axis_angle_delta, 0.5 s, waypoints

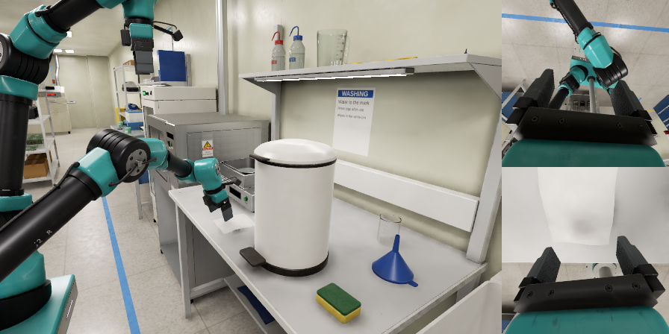R 652 311 72, 25 9 -96, 31 -95 -1, 94. L 414 173 591, 0 0 -100, 5 -100 0, 94. Camera 394 -678 539, 35 90 -27, 93 -36 0

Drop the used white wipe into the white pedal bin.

right position: 6.3 2.3 -4.2; rotation: 0.46 -0.89 0.00 2.6
left position: 0.0 0.0 0.0
